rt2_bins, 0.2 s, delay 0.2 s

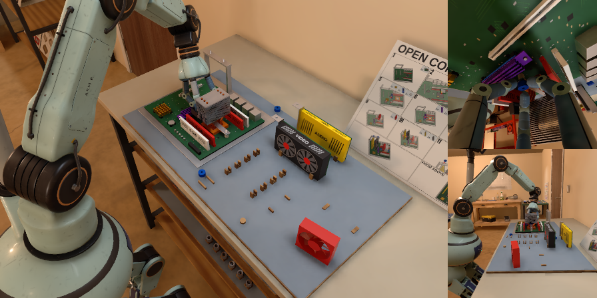R 415 125 58, -16 -47 -87, 37 -84 39, 21, tips 0 -19 146, 19 7 146, -12 12 145. Base. Camera -37 -581 726, 42 56 -71, 78 -63 -4

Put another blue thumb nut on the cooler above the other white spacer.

0 129 131 135 128 128 128 213 128 128 128 128 128 128 128 128 128 128 128 128
